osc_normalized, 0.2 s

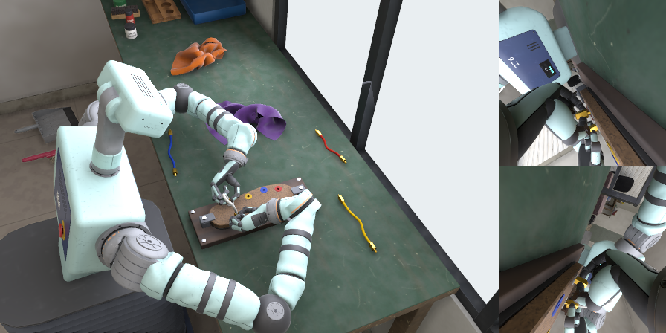R 399 -98 51, -31 83 -47, -94 -35 -1, 3, tips 12 27 91, 15 48 92, 5 38 53. L 398 -56 51, -1 -90 -43, 100 -1 0, 0, tips 9 -29 90, 16 -46 92, 5 -38 53. Base. Camera 149 -820 1084, 25 62 -74, 93 -38 0

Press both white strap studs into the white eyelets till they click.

[-0.001, -0.002, 0.006, 0.000, 0.000, 0.000, 1.00, -0.009, -0.031, 0.025, -0.010, 0.028, 0.026, 0.000, 0.000, 0.000, -0.003, -0.004, 0.008, 0.000, 0.000, 0.000, 1.00, -0.012, 0.031, 0.023, -0.006, -0.028, 0.031, 0.000, 0.000, 0.000, 0.000, 0.000, 0.000]
